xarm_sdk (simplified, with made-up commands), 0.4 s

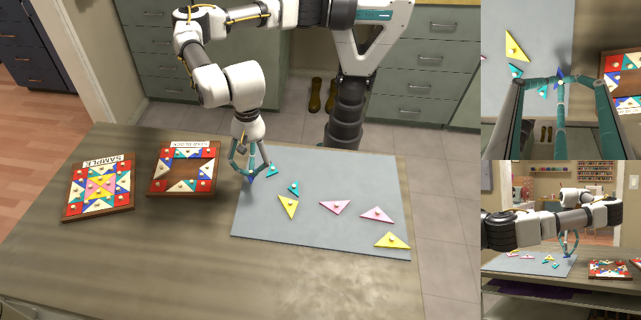R 570 -282 66, -1 0 -100, -45 -89 1, 7, tips 0 -10 198, 8 5 198, -8 5 198. Base. Camera 1143 -126 758, -65 -21 -73, -23 97 -7
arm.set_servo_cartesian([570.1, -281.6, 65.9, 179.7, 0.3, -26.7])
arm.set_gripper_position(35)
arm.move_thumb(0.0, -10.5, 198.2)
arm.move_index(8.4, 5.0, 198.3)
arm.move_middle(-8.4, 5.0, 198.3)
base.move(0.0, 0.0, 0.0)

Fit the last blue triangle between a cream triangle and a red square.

arm.set_servo_cartesian([593.4, -400.9, 66.3, 179.5, 0.0, -38.2])
arm.set_gripper_position(0)
arm.move_thumb(0.0, -5.4, 196.7)
arm.move_index(1.4, 0.8, 195.8)
arm.move_middle(-0.5, 0.8, 195.3)
